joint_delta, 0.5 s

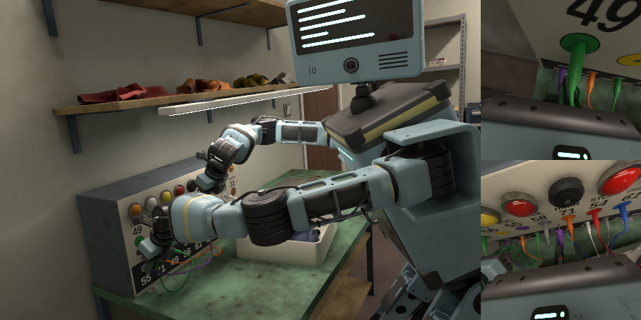R joints 123 18 -96 91 63 -93 103, 605 -101 209, 50 -28 -82, -50 -87 -1, 11. L joints 106 13 -91 52 79 -49 11, 738 74 85, 47 -28 -83, -51 -86 0, 11. Torso joints 422. Base. Camera 373 958 560, 8 -98 -20, -99 -6 -10

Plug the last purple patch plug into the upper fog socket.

R498500500494500504495489 L494452516410520506446489 B500500500
